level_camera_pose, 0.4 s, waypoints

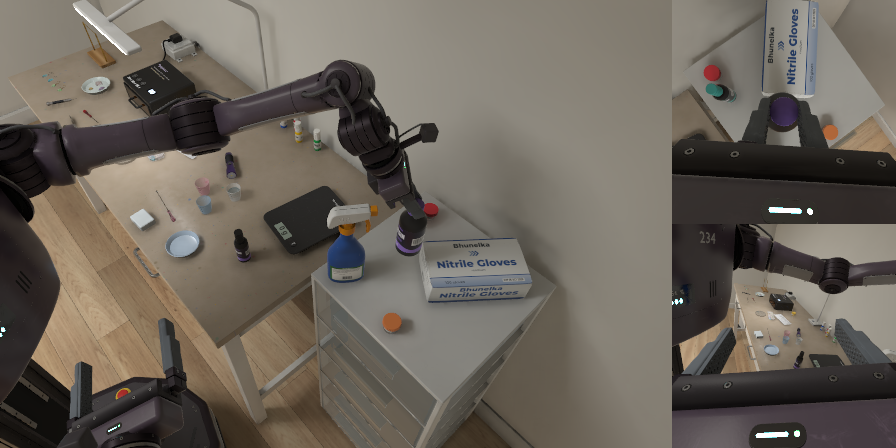R -266 566 256, -33 7 94, 88 -33 33, 110. L 150 669 595, 51 86 1, 2 0 -100, 29. Camera 1038, 0 77 63, 100 0 0
R434641314467507594588467533110 L538667399551586501502500400029

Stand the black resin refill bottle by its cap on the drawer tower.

L544670375551586496492500400000
